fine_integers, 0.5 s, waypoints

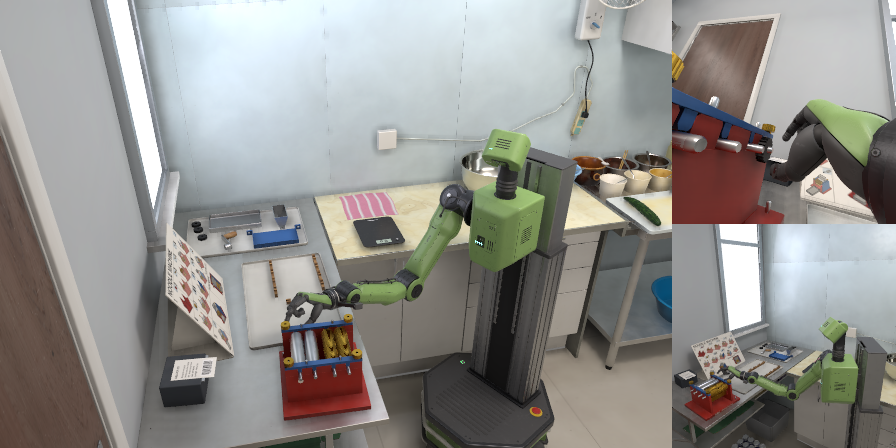R 790 -153 959, 89 20 -41, 45 -27 85, 27, tips 15 18 124, 15 75 125, 6 44 74, -10 41 66. Base. Camera 1447 895 1973, -54 -69 -49, -78 63 -3
79015,-15304,95869,17338,14834,12965,2655,1484,1802,12432,1464,7539,12498,645,4374,7369,-985,4052,6573,0,0,0

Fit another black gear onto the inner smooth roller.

76525,-24332,100112,16653,15782,6632,2802,1487,1678,12432,1461,7638,12497,644,4379,7417,-983,4053,6587,-31,0,-4
